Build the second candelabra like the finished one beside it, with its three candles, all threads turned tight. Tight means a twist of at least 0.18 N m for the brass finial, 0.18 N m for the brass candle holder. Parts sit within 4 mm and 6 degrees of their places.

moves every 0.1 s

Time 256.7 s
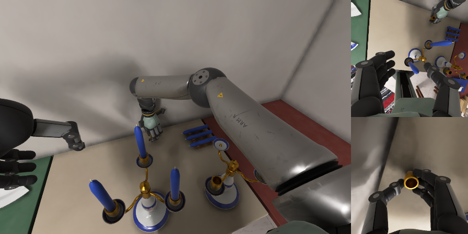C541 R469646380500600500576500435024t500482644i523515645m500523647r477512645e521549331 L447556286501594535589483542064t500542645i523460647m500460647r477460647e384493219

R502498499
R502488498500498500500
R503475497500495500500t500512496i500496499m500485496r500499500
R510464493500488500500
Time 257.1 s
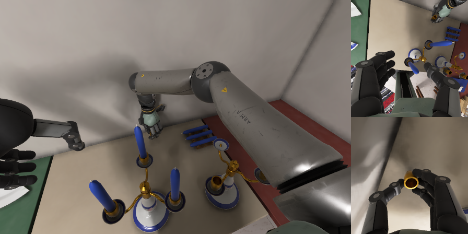C541 R470640379500600500580500440024t500482644i523515645m500523647r477512645e523545331 L447556286501594535589483542064t500542645i523460647m500460647r477460647e384493219

R520459488500482500500
R530460483500478501500
R535465478500477501500m500484495
R538470476500477500500
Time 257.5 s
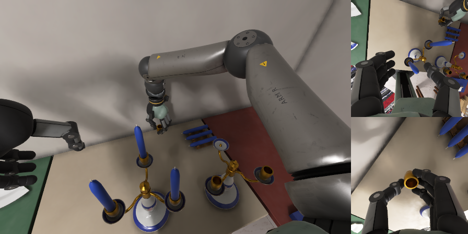C541 R483624372499600501595501469024t500482644i523515645m500523648r477511645e540529333 L447556286501594535589483542064t500542645i523460647m500460647r477460647e384493219

R540472475500478500500
R540475475499478500500e542474490
R541475474499478499500
R540475474500478499500
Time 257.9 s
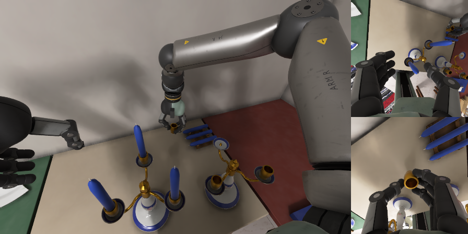C541 R500613361500600500600500502024t500482644i523515645m500523648r477511645e560517329 L447555286501594535589483542064t500542645i523460647m500460647r477460647e384492219

R540475474500478500500
R540476475499478500500
R540476476499478500500
R540475475500478500500
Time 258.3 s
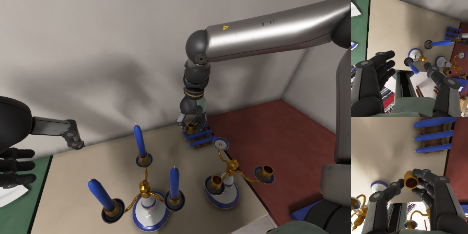C541 R518603351499600500594501534024t500482644i523515645m500523648r477511645e580510321 L447555286501594535589483542064t500542645i523460647m500460647r477460647e384492219

R540475474500478499500
R540476474500479499500e537492474
R540477474500478500500e538495471
R540480474500477500500
